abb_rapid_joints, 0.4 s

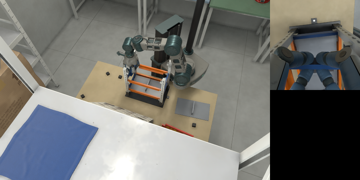R joints 60 85 13 95 -1 73 147, -160 -358 247, 2 1 -100, 37 93 2, 14, tips 0 -16 156, 16 0 157, 0 17 157, -17 0 157. Torso joints 588. Base. Camera 628 -901 1481, -43 31 -85, 63 78 -4
MoveAbsJ [59.9,85.1,13.5,95.3,-0.7,72.9,147.3], vmax, fine, tool0;
g_MoveTo 14.2;
Set_thumb [0.0,-16.2,156.5];
Set_index [15.8,0.0,157.1];
Set_middle [0.0,17.0,156.9];
Set_ring [-16.6,0.0,157.0];
Set_torso [587.9];
Set_base [0.0,0.0,0.0];

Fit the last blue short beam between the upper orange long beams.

MoveAbsJ [60.8,84.4,14.7,94.4,-0.4,71.9,141.2], vmax, fine, tool0;
g_MoveTo 0.0;
Set_thumb [0.0,-4.3,150.6];
Set_index [-3.6,0.0,146.0];
Set_middle [0.0,-2.1,145.8];
Set_ring [3.1,0.0,145.7];
Set_base [0.2,0.0,0.0];
